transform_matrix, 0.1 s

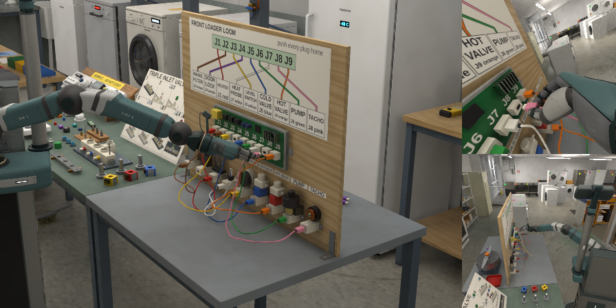R 389 819 256, -24 88 -41, 97 26 -2, 5, tips 16 32 124, 17 60 125, 6 45 62. Base. Camera 2396 201 995, -91 25 -33, 27 96 -1
matrix: -0.088 0.966 -0.244 0.389 0.403 0.259 0.878 0.819 0.911 -0.021 -0.412 0.256; gripper: 0.005; thumb: 0.016 0.032 0.124; index: 0.017 0.060 0.125; middle: 0.006 0.045 0.062
base: 0.000 0.000 0.000

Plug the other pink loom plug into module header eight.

matrix: -0.088 0.966 -0.241 0.389 0.403 0.256 0.878 0.819 0.911 -0.020 -0.412 0.256; gripper: 0.000; thumb: 0.019 0.046 0.120; index: 0.019 0.045 0.120; middle: 0.006 0.045 0.063
